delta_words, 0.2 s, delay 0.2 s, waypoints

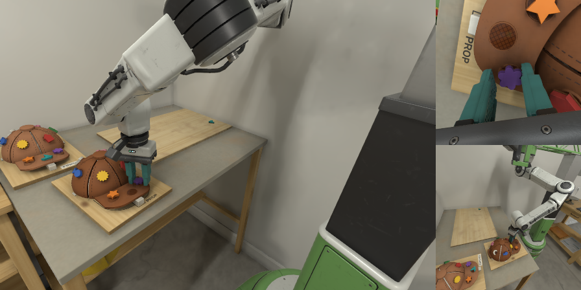R -196 404 513, 0 100 0, -100 0 9, 33. Base. Camera 1304, 4 47 88, 100 -8 0

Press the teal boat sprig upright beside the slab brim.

R right 10 up 10 away 20 tipaway 0 open 9 B500500500
